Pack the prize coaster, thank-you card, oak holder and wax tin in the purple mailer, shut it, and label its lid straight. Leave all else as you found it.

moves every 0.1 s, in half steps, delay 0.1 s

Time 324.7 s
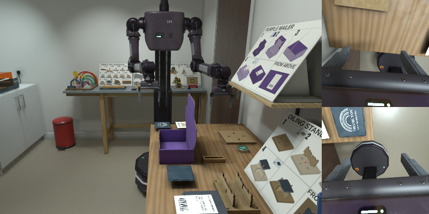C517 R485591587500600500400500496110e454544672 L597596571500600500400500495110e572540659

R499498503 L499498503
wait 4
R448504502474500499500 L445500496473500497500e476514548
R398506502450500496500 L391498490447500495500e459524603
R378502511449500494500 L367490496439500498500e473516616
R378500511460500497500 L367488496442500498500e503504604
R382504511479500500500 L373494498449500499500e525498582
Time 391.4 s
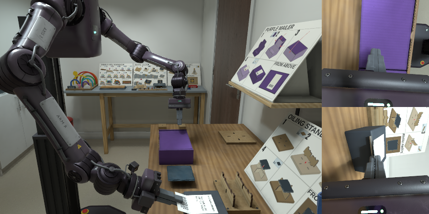C517 R518609377592538504538407502000e417515379 L527598503500593462400500499000e471514575

hold
hold
R494476501
R491454500
R482438501
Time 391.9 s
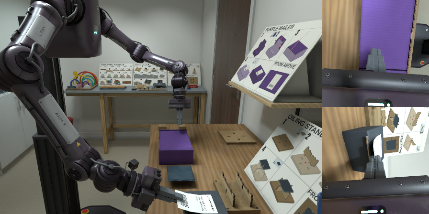C517 R517605377592538504538408502000e416514378 L527598503500593462400500499000e471514575

R474426503499500498500
R463428512
R458440528
R471462567
R488484605e503512505
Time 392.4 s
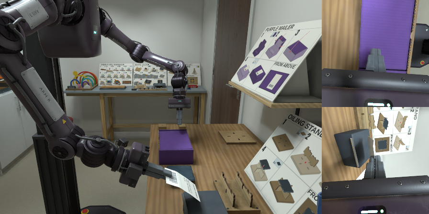C517 R509588384592538504538407502000e414495367 L527598503500593462400500499000e471514575

R499494625e498540517
R503498624
R503502624500502500500
R503500624
R500500624
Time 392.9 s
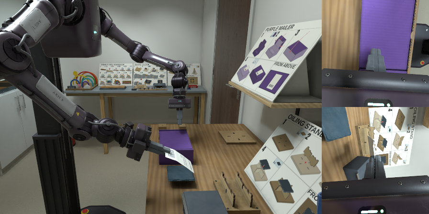C517 R510588415593538502538407502000e412506373 L527598503500593462400500499000e471514574

R502500623
R503500624
R503500624
R502500623e509568582
R502500623500502500500e513562589
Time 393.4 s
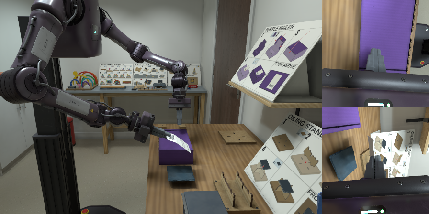C517 R512588449593538502538407502000e411526390 L527598503500593462400500499000e471514574

R502502623e515558597
R501504621
R502512609
R501518591
R499514551
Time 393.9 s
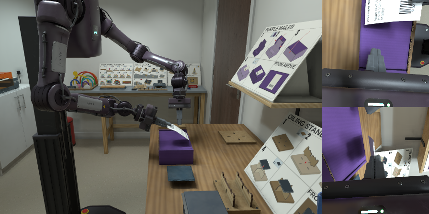C517 R514591481593538502538407501000e415541416 L527598503500593462400500499000e471514574

hold
R496500497502500499500
hold
hold
hold
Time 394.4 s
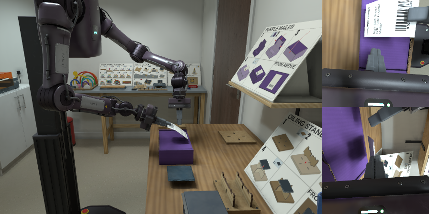C517 R514592485593537502537407501000e416542423 L527598503500593462400500499000e471514574

hold
R499500498
R498500497
hold
hold
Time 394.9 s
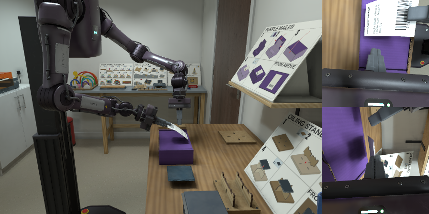C517 R514592485593537502537407501000e416542422 L527598503500592462400500499000e471514574

hold
R497518499
R495538498
R487544498
R480540497 L499502494503500501500
R478538498 L504512459512498500500
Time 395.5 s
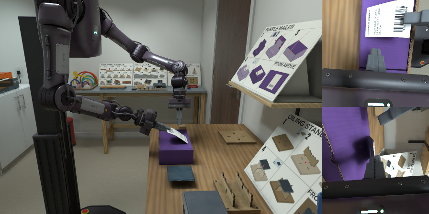C517 R513600485593537502537407501000e415543425 L527598503500593462400500499000e471514574

R481534499 L508526424523498501500
R489520497 L510540419526500501500
L509550431525500500500
R499500498 L506542458518500499500
R498498501500500500514 L498528485508500498500
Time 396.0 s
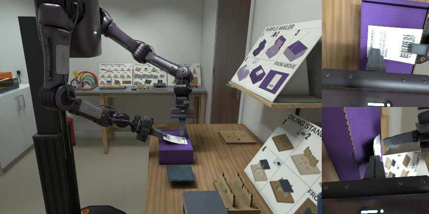C517 R510606484593537502537407501000e414543427 L529609485499598481400499499000e478512543

L497516504
hold
hold
hold
L496508505
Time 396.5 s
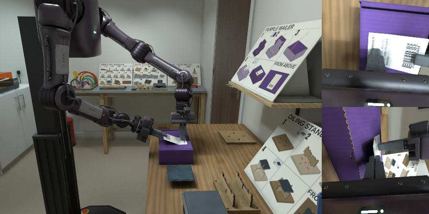C517 R510606484593537501537407501007e415543428 L529611485500598483400500499000e477512541

R494498501500500500503
R477490499
R454478496500500500525
R450466468 L486498503
R466456432500500500529 L470484503
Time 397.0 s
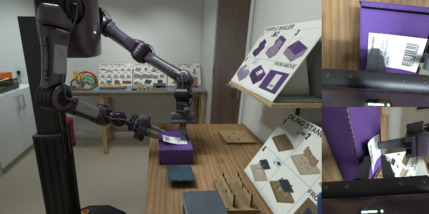C517 R505604484593537501537407501031e411542425 L529611485501599483400500499000e477512541

R481454410e490466400 L458480498
R491454402 L451492498
R497454401 L462510501
R500454402 L482522501
R500468434 L497518499
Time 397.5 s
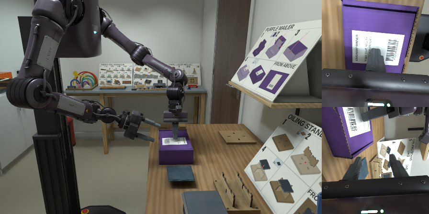C517 R499590458593538502538407501060e406529395 L520610485501599483400500498000e474517551

R501488477 L498508501
R502500499 L487498501
R501500502 L472482500
L461480499
L452492500e491508528
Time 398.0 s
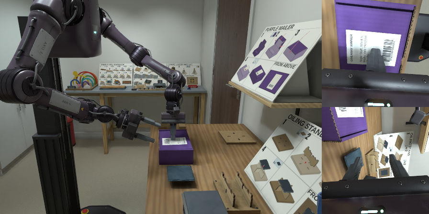C517 R500588452593538501538407500060e406527392 L517610485500599483400500498000e474517553

L462510501
L485522502
L497520502
L498506501498500501530
L501478506496500500500
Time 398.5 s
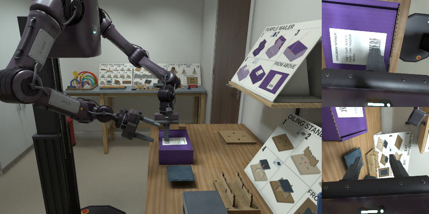C517 R499588452593537501537407501060e406527392 L510611485501599483400500498000e472519557

L504440516493500499540
L516414541487500498540
L524412571481500499540
L530418591478500501540
R497498504 L532422594478500501540
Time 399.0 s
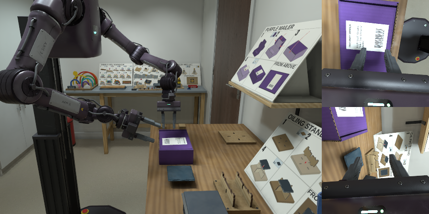C517 R499588451593537501537407500060e406527392 L514596493501596474400501498046e471516572

L524446567484500500539
L508478527
hold
L498498497
hold
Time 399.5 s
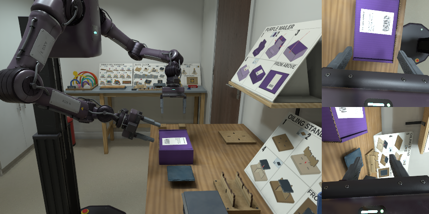C517 R499588452593538501538407501060e406527392 L519585507501593463400500498099e467512585

hold
hold
hold
hold
hold
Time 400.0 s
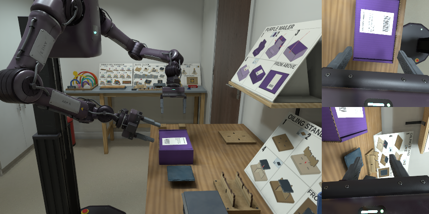C517 R499588452593537501537407501060e406527392 L519585507501593463400500498099e468511585

hold
hold
hold
hold
hold
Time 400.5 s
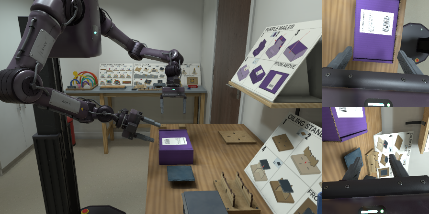C517 R499588452593537501537407501060e406527392 L519585507501593463400500498099e468511585

hold
hold
hold
hold
hold
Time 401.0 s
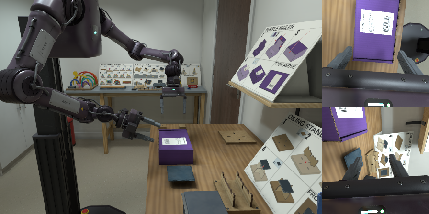C517 R499588452593537501537407501060e406527392 L519585507501593463400500498099e468511585

done
